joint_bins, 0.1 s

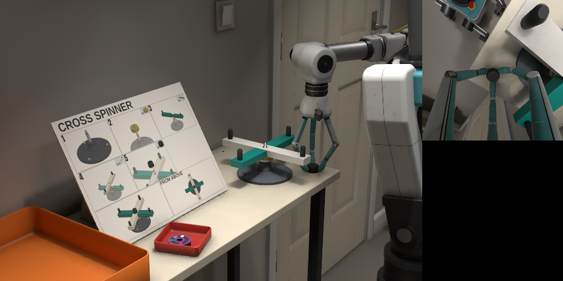R joints 89 71 -85 131 -94 90 -122, 366 -233 815, 0 0 -100, 100 4 0, 31, tips 0 -19 199, 19 12 199, -20 12 199. Torso joints 247. Base. Camera -398 1278 1476, 56 -76 -33, -81 -59 -1

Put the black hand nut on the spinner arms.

128 128 128 128 128 128 128 18 128 130 127 125 126 127 131 126 126 128 128 128 128
